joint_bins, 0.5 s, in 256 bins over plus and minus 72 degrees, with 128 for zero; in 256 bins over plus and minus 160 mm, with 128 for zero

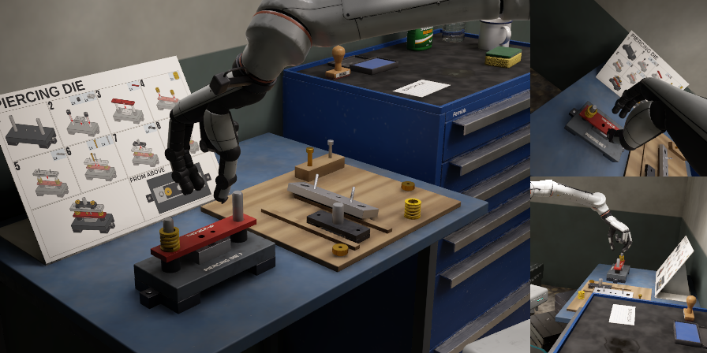R joints -54 7 95 -43 58 32, 467 466 173, 1 0 -100, 94 33 1, 38, tips 22 37 177, 33 96 178, 9 96 178, -14 57 94, -30 56 85. Torso joints 358. Base. Camera -554 966 645, 80 -47 -38, -51 -86 -1

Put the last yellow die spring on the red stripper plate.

153 104 157 172 106 67 71 128 128 128 128 128 128 128 128 128 128 128 128 128 128 128 128 128 128 128
